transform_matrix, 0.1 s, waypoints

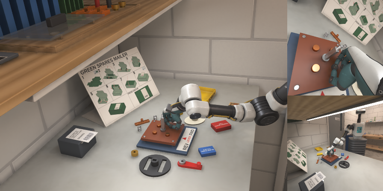R 475 -488 899, -1 0 -100, 42 -91 0, 7, tips 18 31 106, 18 61 108, 6 44 67, -9 40 60, -21 39 54. Base. Camera 805 564 1620, -18 -88 -45, -97 24 -8
matrix: 0.908 0.418 -0.005 0.475 0.418 -0.908 0.000 -0.488 -0.005 -0.003 -1.000 0.899; gripper: 0.007; thumb: 0.018 0.031 0.106; index: 0.018 0.061 0.108; middle: 0.006 0.044 0.067; ring: -0.009 0.040 0.060; little: -0.021 0.039 0.054
base: 0.000 0.000 0.000

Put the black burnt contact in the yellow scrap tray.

matrix: 0.907 0.421 0.005 0.475 0.421 -0.907 0.003 -0.488 0.006 -0.001 -1.000 0.925; gripper: 0.003; thumb: 0.018 0.032 0.105; index: 0.019 0.056 0.106; middle: 0.006 0.044 0.064; ring: -0.010 0.040 0.058; little: -0.021 0.040 0.052
base: 0.000 0.000 0.001
